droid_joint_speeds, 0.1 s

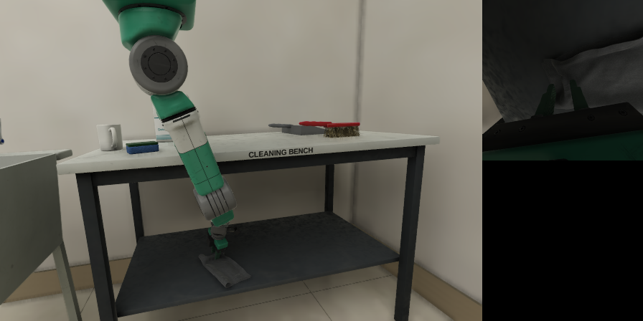R joints 83 19 -87 61 34 -44 -122, 422 -136 352, 36 11 -93, -88 -28 -38, 29. Torso joints 6. Base. Camera -604 -50 970, 96 -21 -18, -22 -97 -4

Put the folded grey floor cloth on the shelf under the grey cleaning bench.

[1.43, -0.24, -0.78, 0.92, -0.34, -0.68, -0.18, 0.71, 0.000, 0.000, 0.000, 0.00]
